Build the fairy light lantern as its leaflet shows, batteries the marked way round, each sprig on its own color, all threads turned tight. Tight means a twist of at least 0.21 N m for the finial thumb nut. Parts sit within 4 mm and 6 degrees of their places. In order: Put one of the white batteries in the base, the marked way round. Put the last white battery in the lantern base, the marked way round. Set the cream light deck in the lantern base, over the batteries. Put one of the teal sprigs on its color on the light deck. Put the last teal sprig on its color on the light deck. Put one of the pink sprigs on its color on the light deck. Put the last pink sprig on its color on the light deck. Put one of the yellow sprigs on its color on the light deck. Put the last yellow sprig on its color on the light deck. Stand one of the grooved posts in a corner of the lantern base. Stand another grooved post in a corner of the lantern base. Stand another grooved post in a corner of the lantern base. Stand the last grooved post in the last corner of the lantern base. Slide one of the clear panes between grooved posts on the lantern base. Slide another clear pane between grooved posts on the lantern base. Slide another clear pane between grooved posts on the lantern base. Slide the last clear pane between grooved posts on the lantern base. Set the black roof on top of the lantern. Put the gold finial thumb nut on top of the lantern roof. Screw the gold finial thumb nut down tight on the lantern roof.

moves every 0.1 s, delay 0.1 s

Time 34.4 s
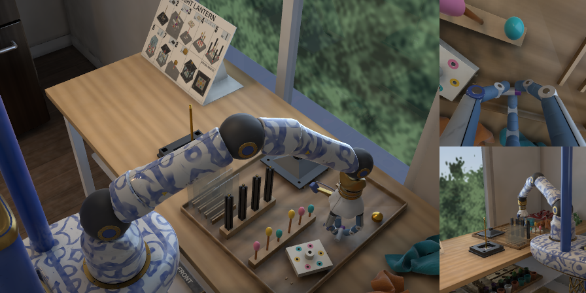C543 R578779460500600500588500548015t500486646i512506646m484509647e507679444

R500506500
R500505500
hold
hold
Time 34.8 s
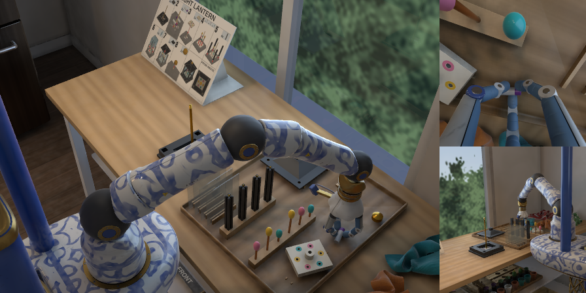C543 R578782460500600500588500548015t500486646i512506646m484509647e508681444

hold
Rt500501500i498500499m505497498
Rt500498500i501502500m502499499
Rt500494501i505505501m499501500
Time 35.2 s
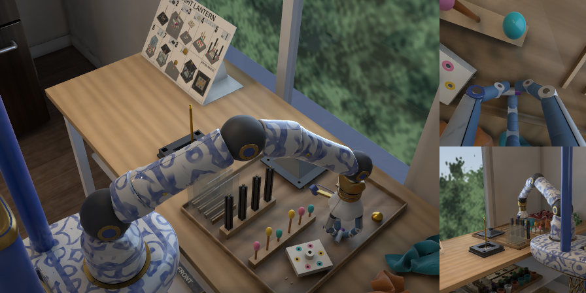C543 R578782460500600500588500548015t500486646i512505645m484509647e508681444

Rt500493501i506505501m498502500
Rt500494501i506505501m498502500
Rt500498500m498501500
Ri501501500
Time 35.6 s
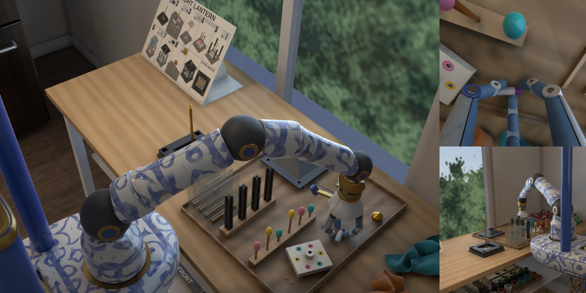C543 R578782460500600500588500548027t500478647i518510647m482511647e508681444

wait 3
R500495500
R500490500t500503500i498499500m503498500
R499485500t500505500i496497500m505497500
R500484500500498500500t500505500
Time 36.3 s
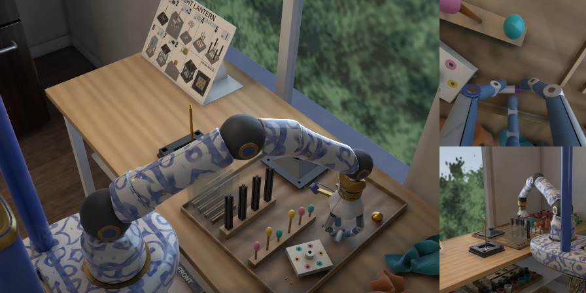C543 R578779460500600500588500548025t500480647i518511647m482510647e507679444

R500488500500494500500t500501499i498499499m502499499
R501494500500490500500t500504499i495498498m505497498
R501498499500486500500t500501500i498499500m501500500
R502498499500484500500
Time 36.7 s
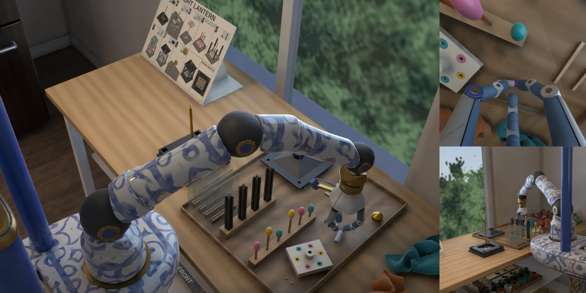C543 R578775460500600500583500555017t500483646i515508646m486508646e506677443

R502498499500482500500
R502499499500481500500
R502499498500481499500
R502498498500481499500
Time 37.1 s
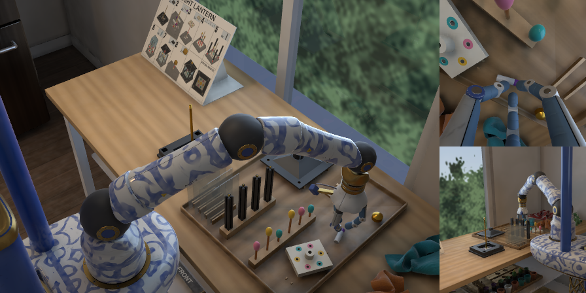C543 R579774460500600500567500575015t500485646i514508646m487508647e507678441

R501498499500481500500
R501498500500481500500
R501498499500481500500
R501497498500481500500
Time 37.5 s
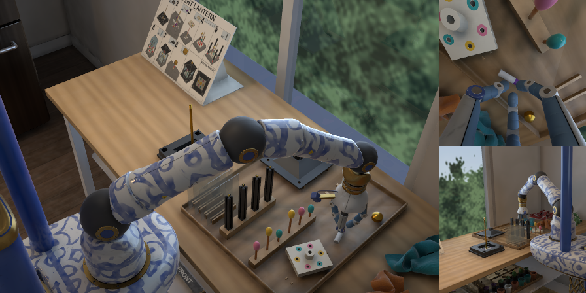C543 R579774459500600500543500590015t500485646i513508646m487508647e508678440

R502498498500481500500
R502498500500482500500
R502498500500484500500
R501499499500487500500
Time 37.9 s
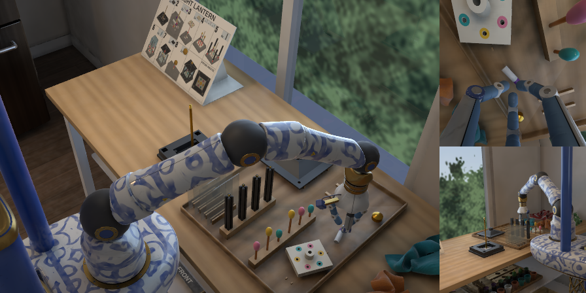C543 R580773459500600500514500599015t500485646i513508646m487508647e509679437

R500500499500491500500
R500501500500495500500
hold
R500500500500499500500
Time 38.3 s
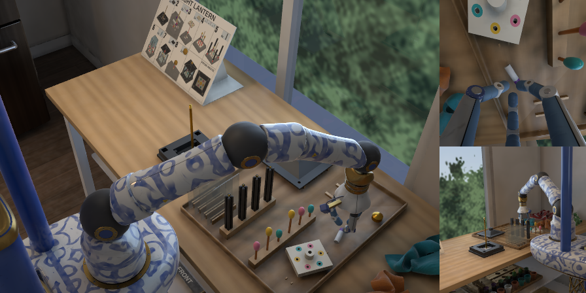C543 R580773459500600500503500600015t500485646i513508646m487508647e509679437

hold
hold
R500505500
R500509500
